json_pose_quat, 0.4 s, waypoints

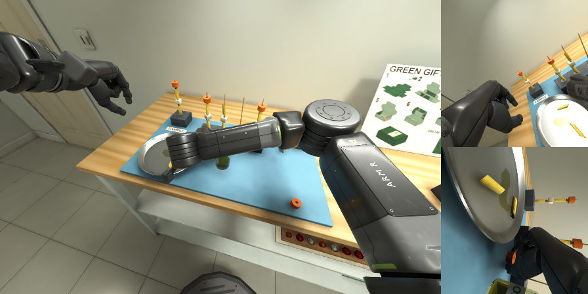R 543 -47 27, 27 -65 -71, 92 38 0, 12, tips 15 26 125, 16 65 126, 6 43 75, -10 40 66, -21 39 60. L 521 173 225, 34 -6 -94, -90 27 -34, 10, tips 15 -29 125, 15 -64 126, 6 -44 74, -10 -40 66, -22 -39 59. Base. Head -8 35. Camera 163 -11 408, 71 -11 -70, -14 -99 2
{"right": {"position": [0.543, -0.047, 0.027], "rotation": [0.317, 0.514, 0.768, -0.213], "gripper": 0.012, "thumb": [0.015, 0.026, 0.125], "index": [0.016, 0.065, 0.126], "middle": [0.006, 0.043, 0.075], "ring": [-0.010, 0.040, 0.066], "little": [-0.021, 0.039, 0.060]}, "left": {"position": [0.521, 0.173, 0.225], "rotation": [0.119, -0.591, 0.787, -0.127], "gripper": 0.010, "thumb": [0.015, -0.029, 0.125], "index": [0.015, -0.064, 0.126], "middle": [0.006, -0.044, 0.074], "ring": [-0.010, -0.040, 0.066], "little": [-0.022, -0.039, 0.059]}, "base": [0.000, 0.000, 0.000], "head": [-0.138, 0.611]}

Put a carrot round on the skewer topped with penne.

{"right": {"position": [0.543, -0.047, 0.035], "gripper": 0.000, "thumb": [0.015, 0.031, 0.124], "index": [0.016, 0.059, 0.125], "middle": [0.006, 0.043, 0.070], "ring": [-0.010, 0.040, 0.063], "little": [-0.021, 0.039, 0.056]}, "left": {"rotation": [0.119, -0.588, 0.790, -0.127], "thumb": [0.015, -0.029, 0.124], "middle": [0.007, -0.044, 0.073], "ring": [-0.010, -0.040, 0.065], "little": [-0.021, -0.039, 0.059]}, "base": [0.000, 0.000, 0.001]}
